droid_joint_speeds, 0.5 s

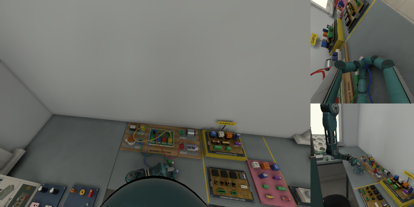R joints -31 -7 71 -88 -109 -65, 313 -117 28, 19 -81 -55, -12 54 -84, 6, tips 0 -1 145, 14 8 151, -14 8 151. Torso joints 751. Base. Camera 109 -2 844, 67 -2 -74, -2 -100 0

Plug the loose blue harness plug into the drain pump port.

[0.10, -0.22, 1.08, 0.22, -0.10, -0.16, 1.00, 0.000, 0.000, 0.000, -0.002, 0.001, 0.000, 0.004, 0.000, 0.000, 0.000, 0.000, 0.000, 0.000]
